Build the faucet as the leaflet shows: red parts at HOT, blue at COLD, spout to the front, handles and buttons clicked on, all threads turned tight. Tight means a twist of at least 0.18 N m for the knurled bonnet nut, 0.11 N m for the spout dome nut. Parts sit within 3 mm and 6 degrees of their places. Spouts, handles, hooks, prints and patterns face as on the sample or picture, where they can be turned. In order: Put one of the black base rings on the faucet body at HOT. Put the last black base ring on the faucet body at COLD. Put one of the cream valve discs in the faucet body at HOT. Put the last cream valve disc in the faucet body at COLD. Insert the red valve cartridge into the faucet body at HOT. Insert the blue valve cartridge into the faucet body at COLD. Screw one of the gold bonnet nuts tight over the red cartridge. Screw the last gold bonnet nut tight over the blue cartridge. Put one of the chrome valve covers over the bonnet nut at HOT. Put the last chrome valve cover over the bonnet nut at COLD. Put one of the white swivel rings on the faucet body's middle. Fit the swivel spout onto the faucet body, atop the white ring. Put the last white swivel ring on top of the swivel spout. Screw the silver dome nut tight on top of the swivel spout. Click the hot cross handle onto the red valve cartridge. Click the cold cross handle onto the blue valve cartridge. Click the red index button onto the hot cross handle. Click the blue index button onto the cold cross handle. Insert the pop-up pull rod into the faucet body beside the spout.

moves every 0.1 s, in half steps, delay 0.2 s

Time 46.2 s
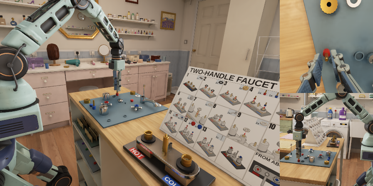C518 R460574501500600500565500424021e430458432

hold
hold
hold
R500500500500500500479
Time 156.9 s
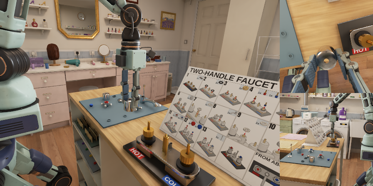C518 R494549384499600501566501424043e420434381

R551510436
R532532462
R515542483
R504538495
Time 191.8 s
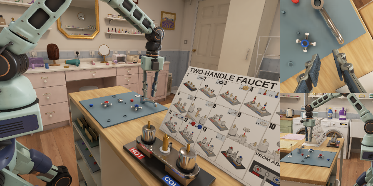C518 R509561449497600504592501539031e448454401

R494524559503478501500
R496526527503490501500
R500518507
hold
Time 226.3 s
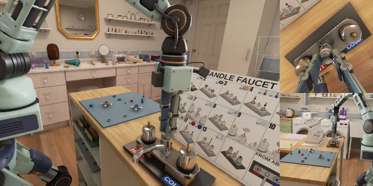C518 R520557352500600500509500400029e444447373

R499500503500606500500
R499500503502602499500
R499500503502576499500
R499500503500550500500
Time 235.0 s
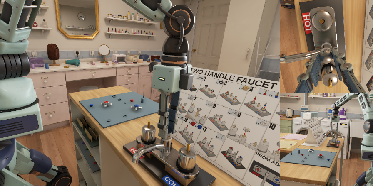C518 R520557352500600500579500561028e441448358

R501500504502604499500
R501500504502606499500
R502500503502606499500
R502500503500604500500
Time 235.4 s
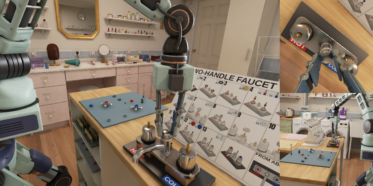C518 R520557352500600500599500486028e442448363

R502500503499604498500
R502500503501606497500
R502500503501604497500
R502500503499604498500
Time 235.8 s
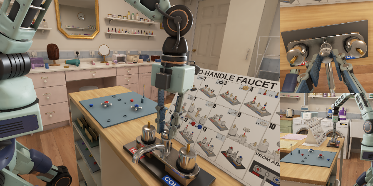C518 R519557352500600500560500420028e443447368

R504500502500606500500
R504500502500606500500
R504500502499606498500
R504500502499606498500
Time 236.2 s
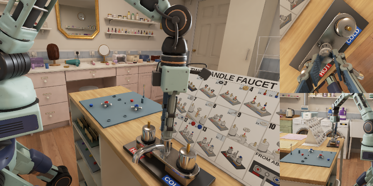C518 R519557352499600500485500401028e444448374

R503500501499604498500
R503500501499604498500
R503500501499604498500
R503500501502606499500
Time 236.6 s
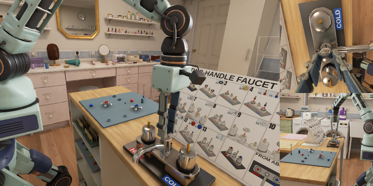C518 R520557352499600500419500441028e446449380

R503500501502606499500
R503500501499604498500
R501500502499604498500
R500500500499604498500
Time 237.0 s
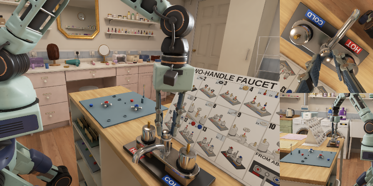C518 R520557352500600500401499516028e447450385

R500500500499606498500
R500500500500604500500
R500500500500604500500
R500500500499604498500
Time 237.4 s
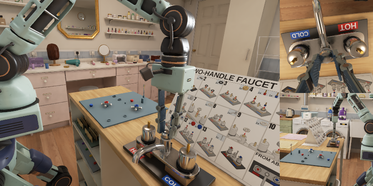C518 R520557352500600501442499582028e449453391

R499500503500602500500
R499500503500584500500
R499500503500556500500
R499500503500530500500
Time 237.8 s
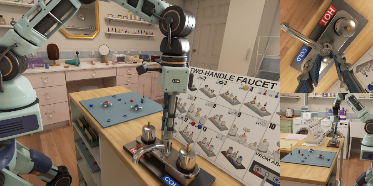C518 R520557352500600500511500599028e451456397

hold
hold
R499500503500500500510
hold
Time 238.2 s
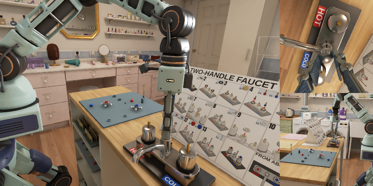C518 R520557352500600500525500597028e451457398

hold
hold
R499500498500496500500
R499500498500474500500
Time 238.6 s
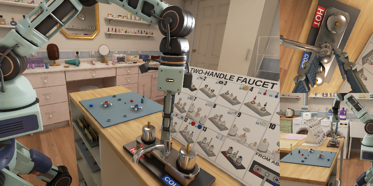C518 R520557353500600500525500597039e451457398

R500500500500446500500
R502500499500420500500
R500500500498404501500
R500500500498398501500
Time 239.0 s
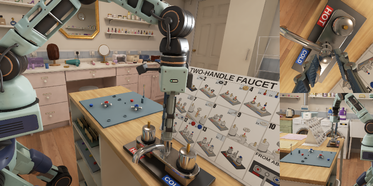C518 R520557352500600500488500599039e450455395

R500498500500394500500
R500500500500394500500
R500500500500398500500
R500500500500398500500
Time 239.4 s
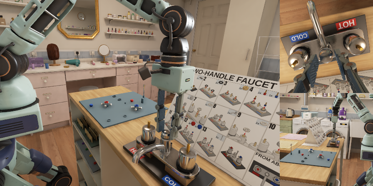C518 R520557352500600500421500561039e448451389

R501498497500396500500
R499500498498396501500
R500500500498396501500
R501500502500396500500
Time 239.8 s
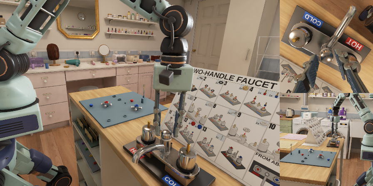C518 R520557352500600500401500487039e446449383

R500500500501396502500
R500500500501398502500
R500500500500398500500
R500500500500396500500
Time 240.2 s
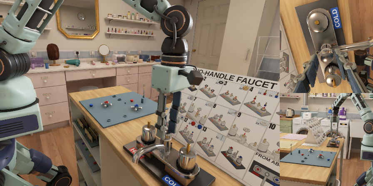C518 R520557352500600500439500420039e445448377

R500500500500394500500
R500500500500396500500
R498500501500398500500
R500500500500396500500
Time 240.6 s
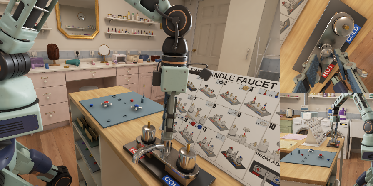C518 R520557352500600500514500401039e444448372

R500502500500396500500
R500500500500396500500
R500500500498396501500
R500500500498396501500
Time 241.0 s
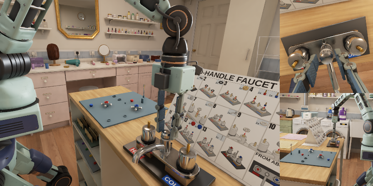C518 R520557353500600500580500440039e442447367

R500502500500396500500
R499500498500396500500
R499500498500396500500
R500500500500396500500
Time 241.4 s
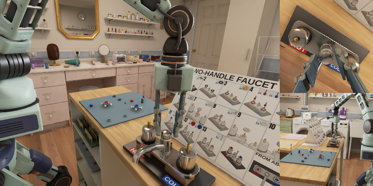C518 R520557352500600500599500515039e441448361

R500500500500396500500
R500500500500396500500
R500500500500398500500
R500500500500418500500
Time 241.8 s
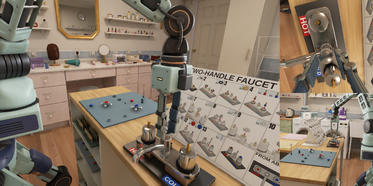C518 R520557352500600500559500581039e440449356

R500500500500444500500
R500500500500470500500
hold
R501500502500498500500
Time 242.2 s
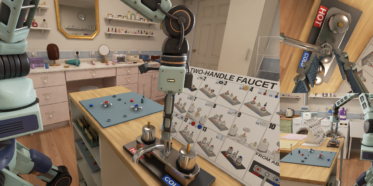C518 R520557352500600500517500599039e440449352

R501500502500500500484
hold
hold
hold
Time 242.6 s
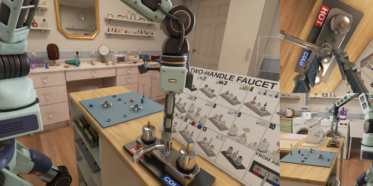C518 R520557352500600500516500599032e440449352

hold
hold
R499500503500502500491
R499500503500526500500
R499500503500556500500
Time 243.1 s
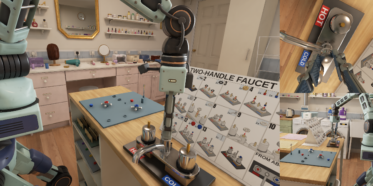C518 R520557352500600500516500599028e440449353

R499500503500580500500
R499500503500596500500
R499500503502604499500
R499500503502604499500
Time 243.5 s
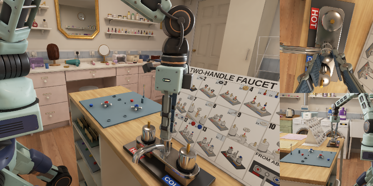C518 R520557352500600500558500581028e441448357

R499500503502606499500
R501500504502606499500
R501500504502606499500
R502500503502604499500
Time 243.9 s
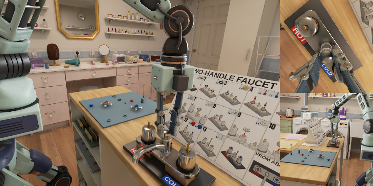C518 R520557352500600500599500516028e442448362

R502500503502604499500
R502500503499606498500
R502500503499606498500
R502500503501606497500
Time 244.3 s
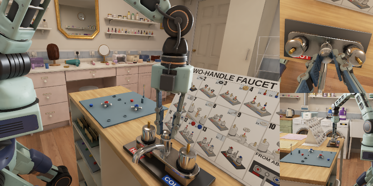C518 R520557352500600500581500441028e443447368

R502500503501606497500
R504500502500606500500
R504500502500604500500
R504500502499606498500
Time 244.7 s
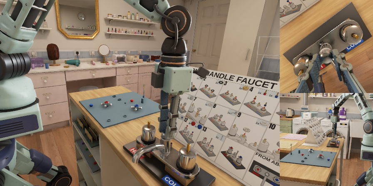C518 R519557352500600500515500401028e444448373

R504500502499606498500
R503500501501604497500
R503500501501606497500
R503500501499606498500
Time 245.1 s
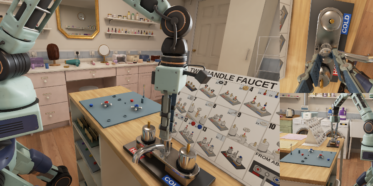C518 R519557352499600500441500420028e445448379

R503500501500606500500
R503500501502606499500
R503500501501604497500
R500500500499604498500
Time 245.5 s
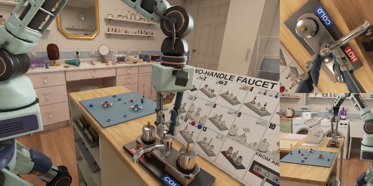C518 R520557352499600500401499487028e447450384

R500500500499604498500
R500500500499604498500
R500500500499604498500
R500500500500604500500
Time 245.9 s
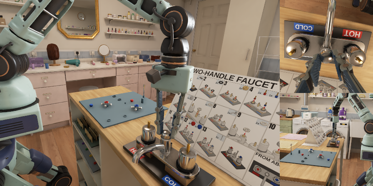C518 R520557352500600501421499561028e449452390

R500500500500604500500
R499500503500604500500
R499500503500582500500
R499500503500556500500
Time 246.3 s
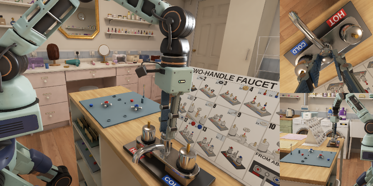C518 R520557352500600500488500599028e451456396

R499500503500530500500
hold
R499500503500502500500
hold
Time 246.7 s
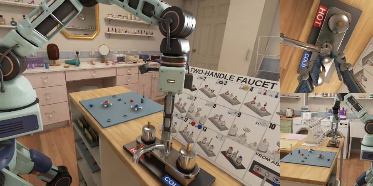C518 R520557352500600500525500597028e452457398

R499500503500498500511
hold
hold
hold
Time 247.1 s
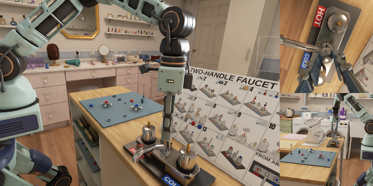C518 R520557352500600500525500597033e452457399

R500500500500498500500
R500500500500476500500
R499500498500446500500
R501500497498420501500
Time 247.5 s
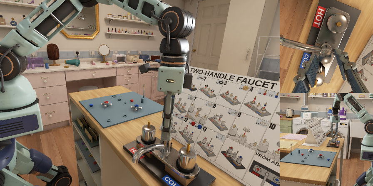C518 R520557353500600500522500598039e451457398

R500500500498404501500
R500500500500398500500
R500500500500396500500
R500500500500394500500
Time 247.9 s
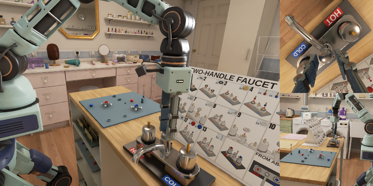C518 R520558353500600500461500592039e450453393

R500500500500396500500
R499498498500396500500
R500498500500396500500
R500500500500396500500
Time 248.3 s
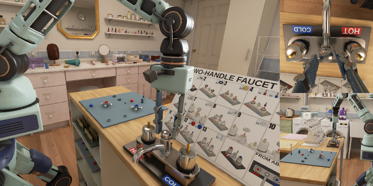C518 R520558352500600500407500536039e447451386

R500502500498396501500
R500500500498398501500
R500500500501396502500
R502500499501396502500
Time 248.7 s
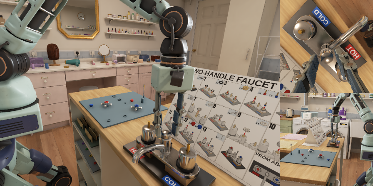C518 R520558352500600500409500459039e446449381

R502500499500396500500
R500500500500396500500
R498500501500396500500
R500500500500398500500
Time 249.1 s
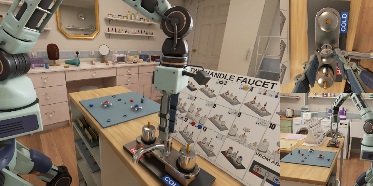C518 R520557352500600500465500406039e445448375

R500500500500396500500
R500500500500396500500
R500500500500396500500
R500500500498396501500
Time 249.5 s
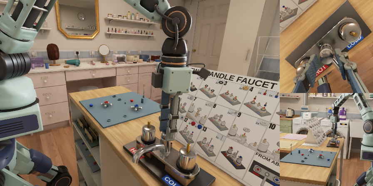C518 R520557352500600500543500409039e443447369

R500500500498396501500
R500500500500396500500
R499500498500398500500
R500502500500396500500
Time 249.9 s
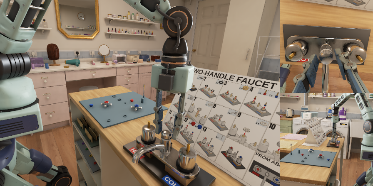C518 R520557352500600500594500466039e442448364

R500502500500396500500
R500500500500396500500
R500498500500396500500
R500500500498396501500
